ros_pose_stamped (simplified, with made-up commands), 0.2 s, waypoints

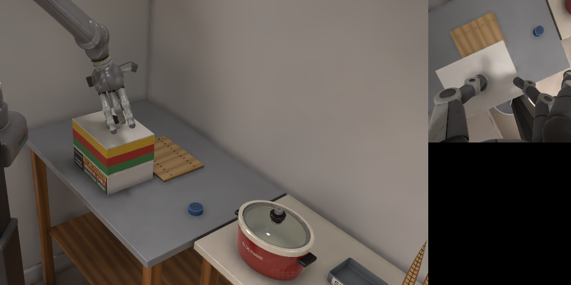R 284 -362 279, 9 -30 -95, -97 -25 -1, 59, tips 0 -43 177, 30 125 156, 0 40 178, -30 124 157. Base. Camera -1216 -614 1085, 86 -4 -51, 1 -99 10
pose: {position: {x: 0.2841, y: -0.3623, z: 0.2792}, orientation: {x: 0.779, y: -0.606, z: 0.128, w: 0.094}}
gripper: {position: 0.0593}
thumb: {thumb_x: 0.0000, thumb_y: -0.0426, thumb_z: 0.1767}
index: {index_x: 0.0303, index_y: 0.1251, index_z: 0.1564}
middle: {middle_x: 0.0000, middle_y: 0.0400, middle_z: 0.1784}
ring: {ring_x: -0.0303, ring_y: 0.1242, ring_z: 0.1570}
base: {forward: 0.0000, left: 0.0000, turn_left: 0.000}

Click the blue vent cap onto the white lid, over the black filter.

pose: {position: {x: 0.2710, y: -0.3882, z: 0.2740}, orientation: {x: 0.777, y: -0.612, z: 0.126, w: 0.077}}
gripper: {position: 0.0642}
thumb: {thumb_x: 0.0000, thumb_y: -0.0452, thumb_z: 0.1763}
index: {index_x: 0.0303, index_y: 0.1252, index_z: 0.1563}
middle: {middle_x: 0.0000, middle_y: 0.0426, middle_z: 0.1784}
ring: {ring_x: -0.0303, ring_y: 0.1239, ring_z: 0.1571}
